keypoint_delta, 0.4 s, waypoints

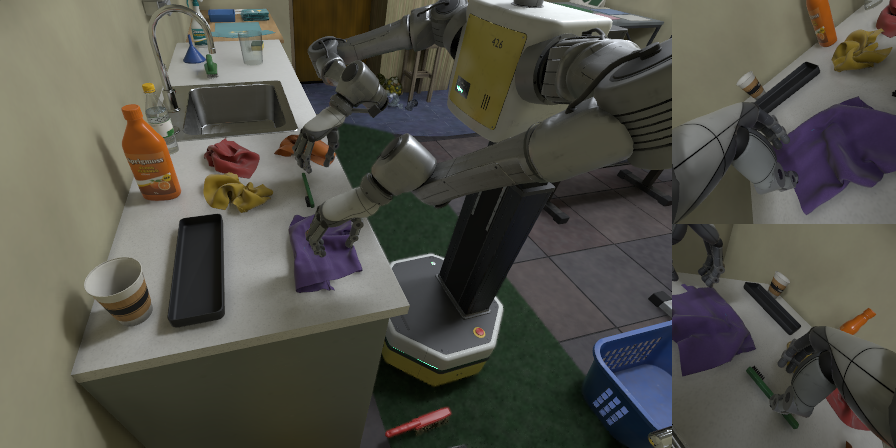R -35 493 798, -9 99 -6, -84 -11 -54, 43, tips 14 21 134, 25 81 135, 6 81 135, -12 81 132. L 13 513 525, -4 100 2, 98 4 18, 44, tips 14 -20 134, 25 -81 135, 7 -81 136, -12 -81 131. Base. Camera 1505, 2 66 75, 100 -3 0

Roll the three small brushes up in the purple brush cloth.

R542536407524496495517506505t500500500i500499500m500500500r500500500 L524530489507499499505502514t500500500i500499500m500500500r500499500 B500500500
